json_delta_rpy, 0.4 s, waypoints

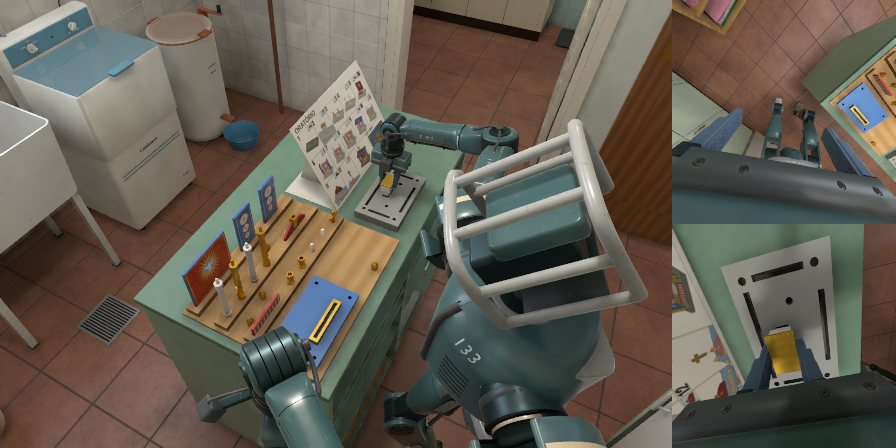R 118 -691 77, 0 -1 -100, -86 51 0, 33. L 391 145 400, 0 0 -100, 0 -100 0, 110. Base. Camera 331 391 1108, -3 -66 -75, -100 5 -1

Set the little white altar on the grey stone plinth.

{"right": {"position": {"x": 0.0, "y": 0.3, "z": -8.6}, "rotation": {"roll": 0.0, "pitch": 0.0, "yaw": -0.2}, "grip": 0.19}, "left": {"position": {"x": 0.0, "y": 0.1, "z": 0.0}}}
